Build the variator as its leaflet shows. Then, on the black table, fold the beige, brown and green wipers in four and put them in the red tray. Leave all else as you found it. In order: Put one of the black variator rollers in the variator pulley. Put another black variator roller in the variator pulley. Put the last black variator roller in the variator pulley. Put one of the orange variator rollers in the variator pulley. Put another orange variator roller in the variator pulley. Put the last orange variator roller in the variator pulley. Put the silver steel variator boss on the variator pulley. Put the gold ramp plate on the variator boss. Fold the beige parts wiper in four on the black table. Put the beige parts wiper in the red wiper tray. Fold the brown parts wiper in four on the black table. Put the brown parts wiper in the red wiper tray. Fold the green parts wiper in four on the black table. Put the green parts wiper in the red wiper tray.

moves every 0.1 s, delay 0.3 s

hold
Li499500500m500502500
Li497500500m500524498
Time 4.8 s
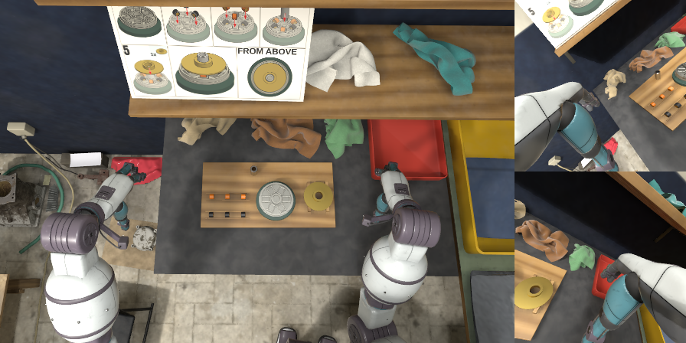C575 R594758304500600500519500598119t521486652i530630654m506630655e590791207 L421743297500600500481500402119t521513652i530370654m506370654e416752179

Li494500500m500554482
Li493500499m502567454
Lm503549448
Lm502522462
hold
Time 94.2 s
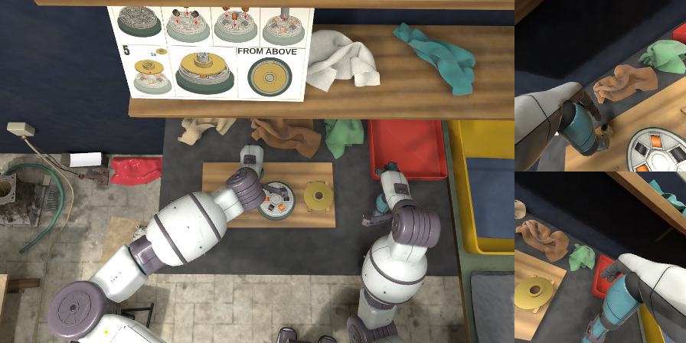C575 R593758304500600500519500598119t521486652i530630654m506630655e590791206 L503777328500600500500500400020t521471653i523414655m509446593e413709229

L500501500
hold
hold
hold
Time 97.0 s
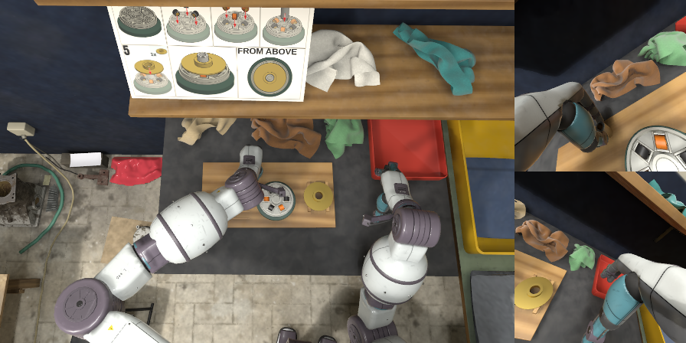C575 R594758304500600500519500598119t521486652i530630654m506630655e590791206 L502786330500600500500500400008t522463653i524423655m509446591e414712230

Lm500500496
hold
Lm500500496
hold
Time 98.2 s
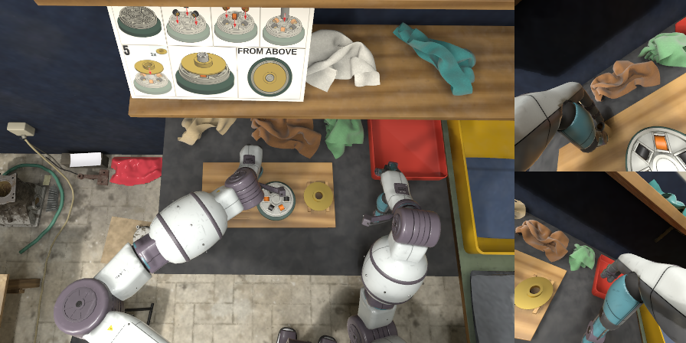C575 R594758304500600500519500598119t521486652i530630654m506630655e590791206 L502784330500600500500500400007t522462653i524423655m509445579e414712230

L512479485
L518492477499500500500
L523497470
L526498465
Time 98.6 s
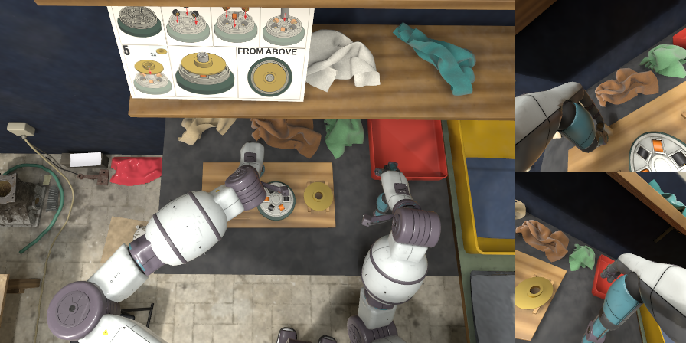C575 R593758304500600500519500598119t521486652i530630654m506630655e590791206 L504773327500600501500501400008t522462653i524423655m509444578e413708229

L527498463
L523499468
L517500476
L511502485
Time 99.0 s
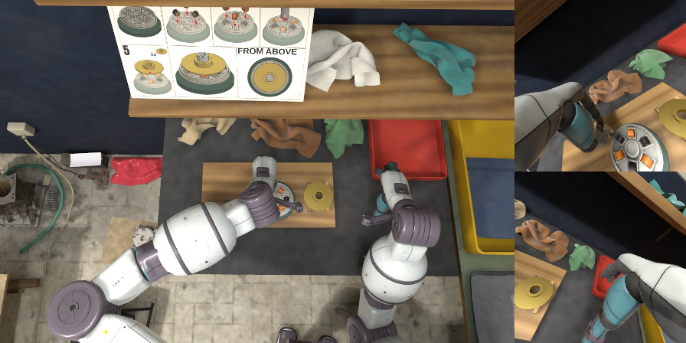C575 R594758304500600500519500598119t521486652i530630654m506630655e590791206 L513771315500600500500500400008t522462653i524423655m509444578e413708229

L507505492
L503507496
L501507498
L500505499
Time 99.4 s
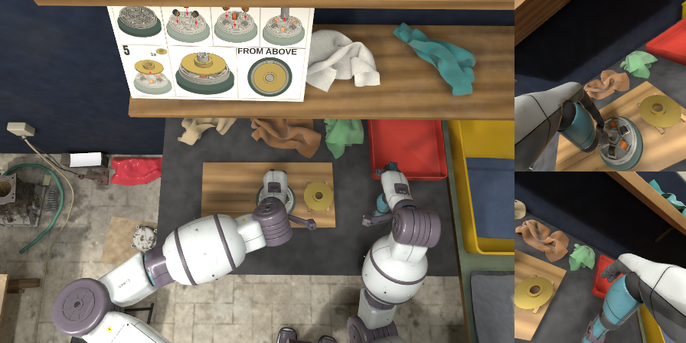C575 R594758304500600500519500598119t521486652i530630654m506630655e590791206 L520771306500600500500500400008t522462653i524423655m509444578e414711230

L500503500
hold
hold
hold
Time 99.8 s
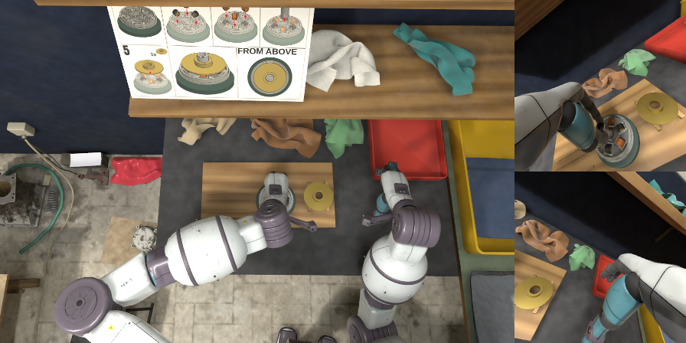C575 R594758304500600500519500598119t521486652i530630654m506630655e590791206 L520774306500600500500500400008t522462653i524423655m509444578e415712231

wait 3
L500500500
L501501499
L501502499
L500503499
hold
L500502500
L500502500
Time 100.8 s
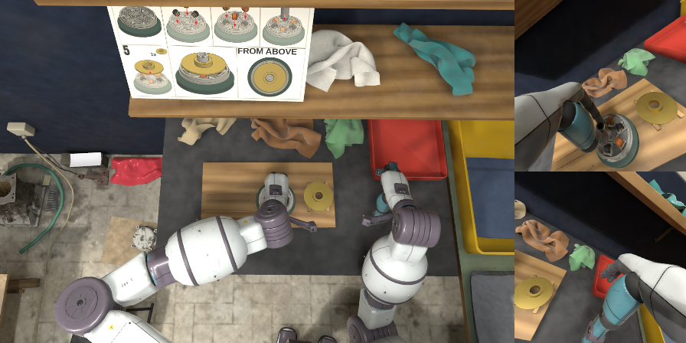C575 R594758304500600500519500598119t521486652i530630654m506630655e590791206 L520775305500600500500500400008t522462653i524423655m509444578e415712231

L500503500
L500502500
L500503500
hold
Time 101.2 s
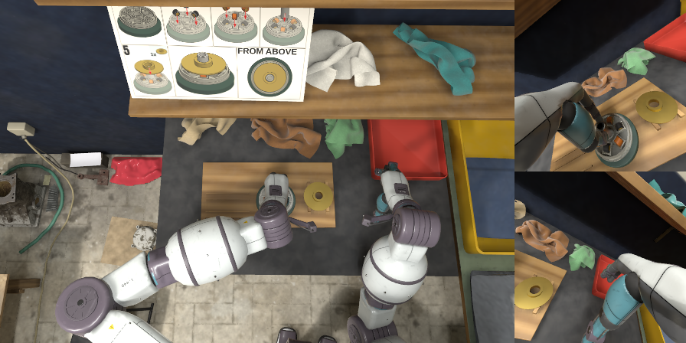C575 R594758304500600500519500598119t521486652i530630654m506630655e590791206 L520776305500600500500500400008t522462653i524423655m509444578e415713231

hold
hold
L500500500e499496501
L500497499
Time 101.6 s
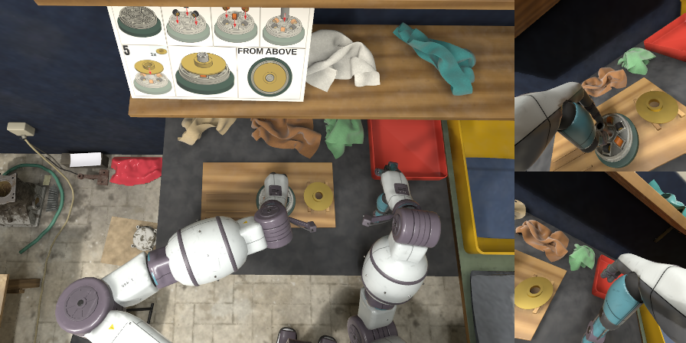C575 R594758304500600500519500598119t521486652i530630654m506630655e590791206 L520776306500600500500500400007t522462653i524423655m509444578e415713230

L501497499503500502500
L501497498506500504500
hold
L501499499
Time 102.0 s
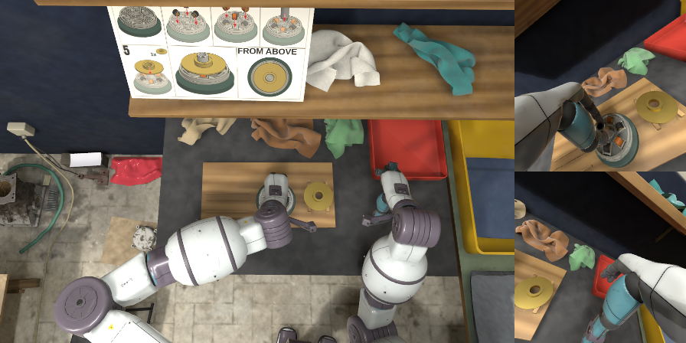C575 R594758304500600500519500598119t521486652i530630654m506630655e590791206 L520775305500600500500500400008t522462653i524423655m509444578e415712231

L501501501
L500502501
L500503500
L500503500
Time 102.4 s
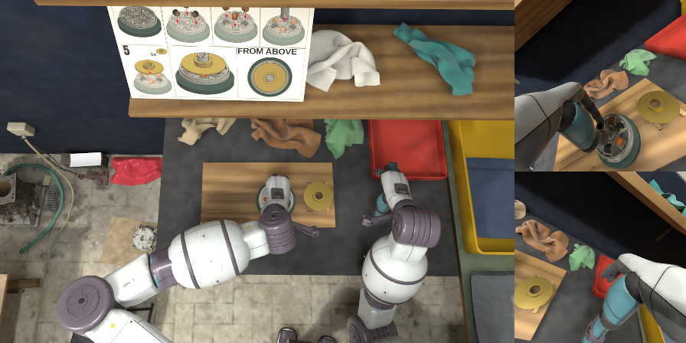C575 R594758304500600500519500598119t521486652i530630654m506630655e590791207 L520775305496600505500505400008t522462653i524423655m509444578e415712231

L500503500
L500502500
hold
hold
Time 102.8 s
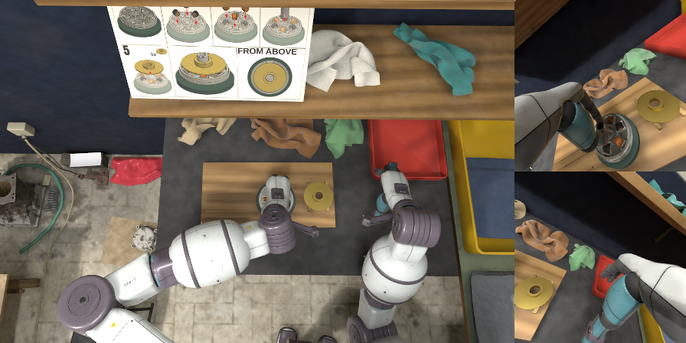C575 R594758304500600500519500598119t521486652i530630654m506630655e590791207 L520776305496600505500505400008t522462653i524423655m509444578e415713231

L500500500
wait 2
L500500500
L500501500
L500502500
L500502500
L500502500
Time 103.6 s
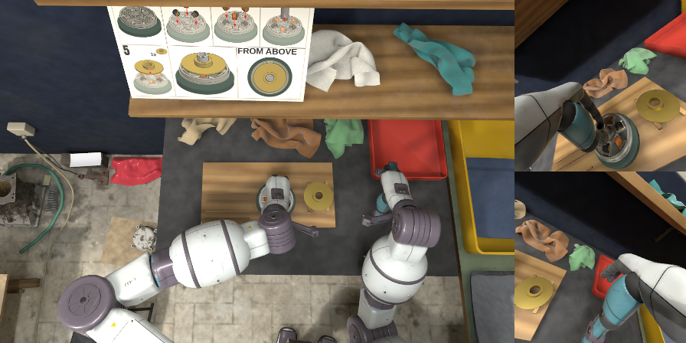C575 R594758304500600500519500598119t521486652i530630654m506630655e590791207 L520777305496600505500505400008t522462653i524423655m509444578e415713231

L500503499
L500503499
L500502500
L500502500
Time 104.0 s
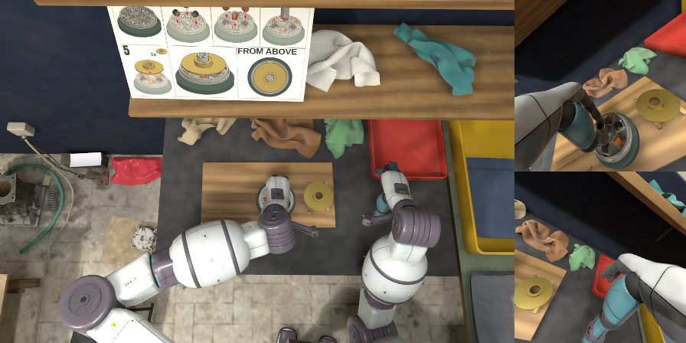C575 R594758304500600500519500598119t521486652i530630654m506630655e590791207 L520778305496600505500505400008t522462653i524423655m509444578e415714231

hold
hold
hold
hold
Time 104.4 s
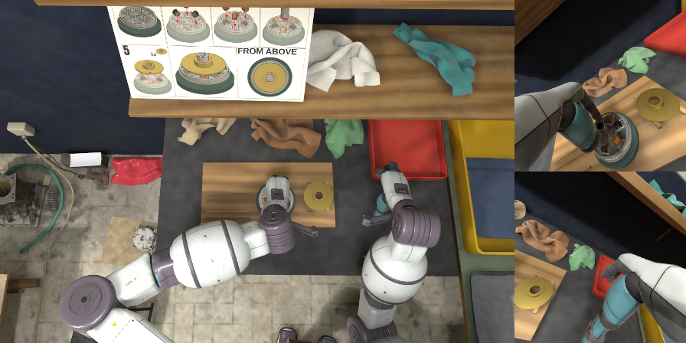C575 R594758304500600500519500598119t521486652i530630654m506630655e590791207 L520779305496600505500505400007t522462653i524423655m509444578e415714231

Lt501494499i501506499
Lt501500500i500501500
L500500500t500501500i500499500
L500499500t500501500
L500494500t500501500i500500499
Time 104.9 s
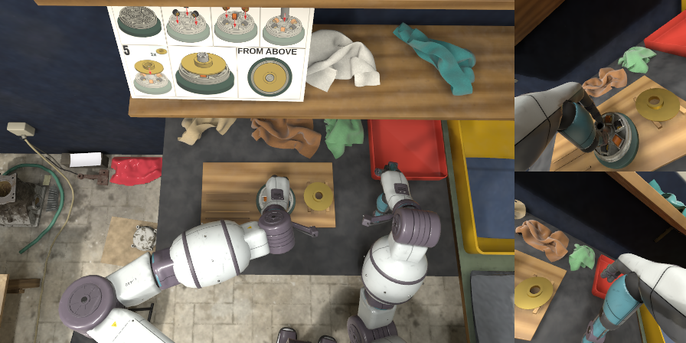C575 R594758304500600500519500598119t521486652i530630654m506630655e590791207 L520778305496600505500505400008t522462653i524423655m509444578e415714231

L500490500t500501500i500499500
L500491500t500505500i499495500m500500501
L500496500t500506500i499492500m500501507
Lt500504500i499495500m500502509
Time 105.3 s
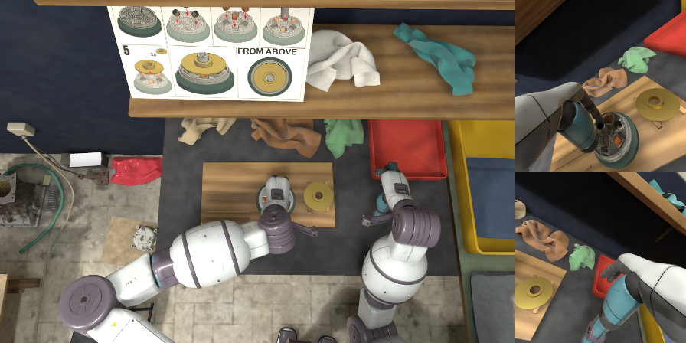C575 R594758304500600500519500598119t521486652i530630654m506630655e590791207 L520778305496600505500505400010t522464653i524421655m509444578e415714231

Lm500502509
Lm500500507
L500494500m500499505
L500485500m500500503
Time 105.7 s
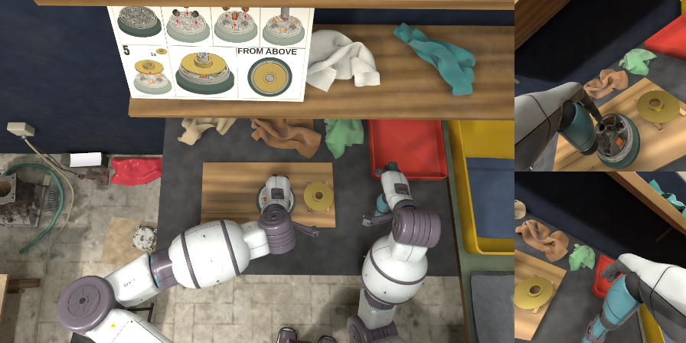C575 R594758304500600500519500598119t521486652i530630654m506630655e590791207 L520776305496600505500505400018t522469653i523415655m509446584e415713231

L496478500500501500500m500499502
L488478499499503499500
L474482499497505498500
L458487498496506498500
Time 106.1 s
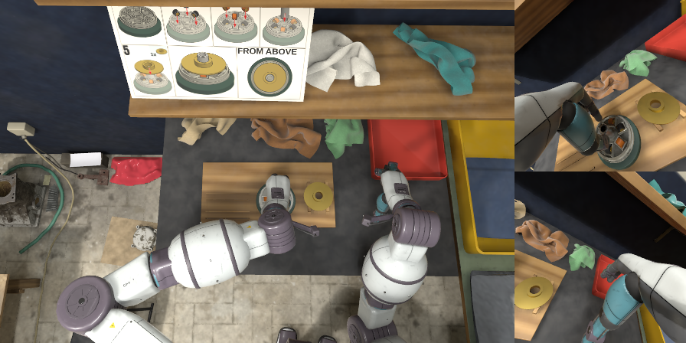C575 R594758304500600500519500598119t521486652i530630654m506630655e590791207 L520773305496600505500505400018t522469653i523415655m509446591e415712231

R495501500e505501500 L449492497497507498500
R487504502500499500500e513503501 L448496496498507498500
R476508505500497500500e520504502 L451499497498507498500
R467512507500496500500e525504504 L453501498499508499500
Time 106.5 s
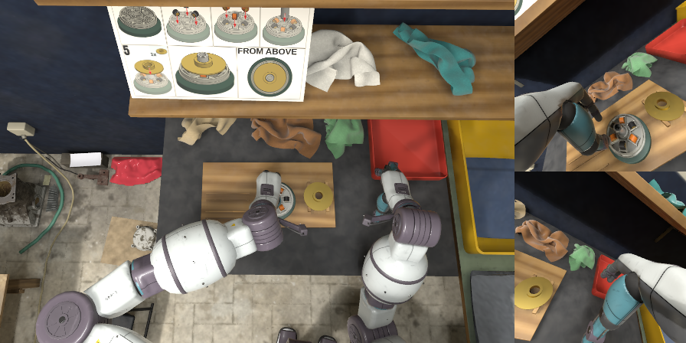C575 R594758304500600500519500598119t521486652i530630654m506630655e590791207 L511766305498600502494502400018t522469653i523415655m509445592e409703222

R463514507500495500500e528503505 L454502499500508500500
R463516506500495501500e530502507 L455503497500508500500
R465516506500495501500e531501508 L455504497500508499500
R467517505500495501500e531499510 L455506497500508499500
